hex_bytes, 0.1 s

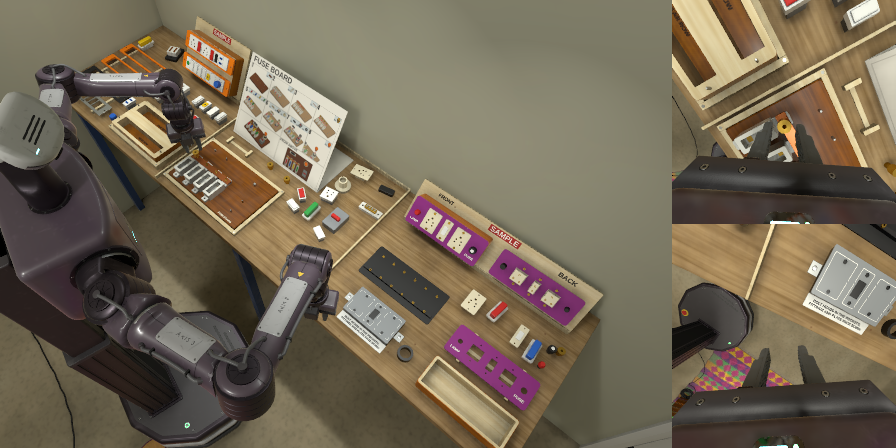R -48 1137 443, 0 100 0, 98 0 -19, 37. L -477 1186 1053, -3 99 15, 97 -1 26, 31. Base. Camera 1270, 0 85 53, 100 0 0

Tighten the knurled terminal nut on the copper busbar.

800800800800800800A8C8038077FE81E78B6DBB75800800800
